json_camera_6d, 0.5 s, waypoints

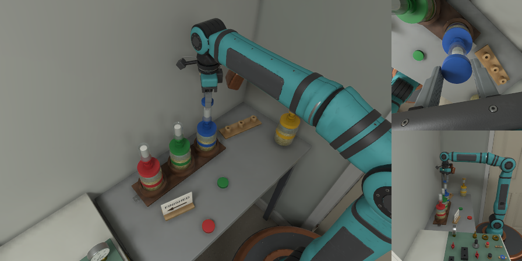R 40 -106 832, 2 68 73, -6 -73 68, 42. Camera 1595, -2 -68 -73
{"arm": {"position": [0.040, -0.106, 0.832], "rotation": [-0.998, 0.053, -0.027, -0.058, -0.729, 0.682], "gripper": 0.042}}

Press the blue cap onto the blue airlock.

{"arm": {"position": [0.041, -0.097, 0.844], "rotation": [-0.998, 0.056, -0.021, -0.055, -0.731, 0.680], "gripper": 0.032}}
